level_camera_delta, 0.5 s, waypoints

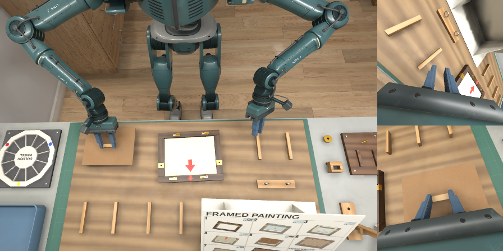R -368 858 243, 0 82 -57, -100 0 0, 39. L 215 818 277, -1 79 -61, -73 -43 -54, 20. Base. Camera 923, -5 94 35, 100 5 0

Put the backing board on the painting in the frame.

R685476479499498500490 L500501500 B500500500
